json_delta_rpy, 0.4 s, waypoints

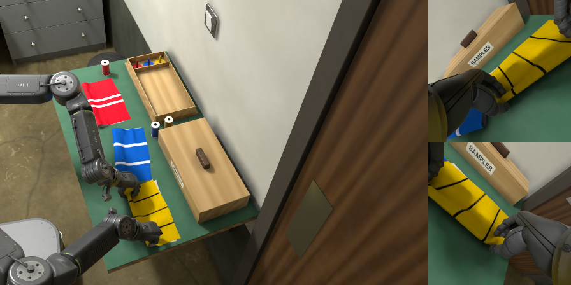R 563 -270 14, 0 0 -100, 98 18 0, 18, tips 13 24 105, 20 54 106, 5 55 105, -8 34 55, -18 33 50. L 530 -93 14, 0 0 -100, -98 -18 0, 17, tips 13 -23 104, 20 -53 105, 5 -52 105, -8 -34 56, -18 -33 50. Base. Camera 455 -907 1335, 25 58 -78, 96 -27 11

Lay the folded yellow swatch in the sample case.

{"right": {"position": {"x": 3.3, "y": 0.6, "z": 0.3}, "grip": 0.04, "thumb": {"thumb_x": 0.2, "thumb_y": 7.9, "thumb_z": 0.1}, "index": {"index_x": 0.1, "index_y": -8.9, "index_z": 0.2}, "middle": {"middle_x": 0.0, "middle_y": -7.4, "middle_z": 1.0}, "ring": {"ring_x": -0.1, "ring_y": 0.8, "ring_z": 0.4}, "little": {"little_x": 0.1, "little_y": 0.1, "little_z": 0.0}}, "left": {"position": {"x": 2.8, "y": 0.8, "z": 0.4}, "grip": 0.05, "thumb": {"thumb_x": 0.1, "thumb_y": -6.2, "thumb_z": 0.0}, "index": {"index_x": 0.0, "index_y": 7.9, "index_z": 0.0}, "middle": {"middle_x": 0.0, "middle_y": 8.0, "middle_z": 0.0}, "ring": {"ring_x": 0.1, "ring_y": 0.1, "ring_z": -0.5}, "little": {"little_x": 0.5, "little_y": 0.0, "little_z": 0.6}}}
